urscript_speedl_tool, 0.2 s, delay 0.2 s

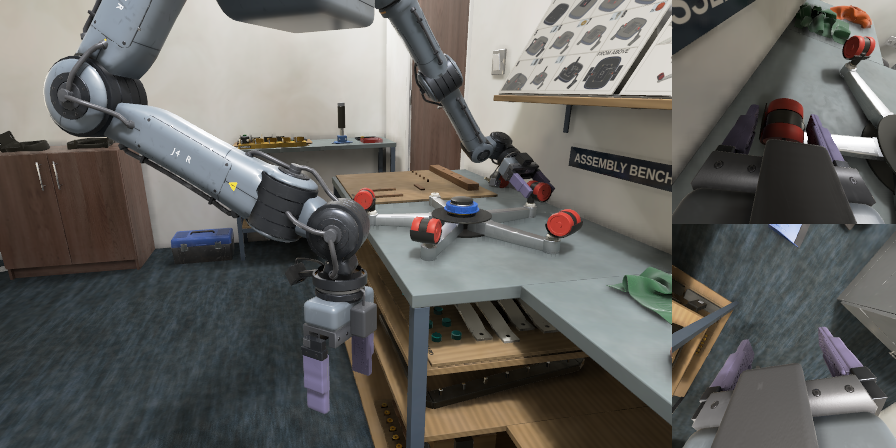R -3 374 484, -1 99 -12, -56 -10 -82, 94. L 555 290 1169, 29 50 -81, -93 -3 -36, 70. Base. Camera 363, -1 30 95, 100 3 0

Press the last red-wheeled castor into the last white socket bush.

speedl(in_tool([0.000, 0.000, 0.000, 0.00, 0.00, 0.00]), a=5) # right
rq_move(0) # right
speedl(in_tool([0.055, -0.001, -0.101, 0.00, 0.00, 0.00]), a=5) # left
rq_move(66) # left
set_base([0.000, 0.000, 0.00])
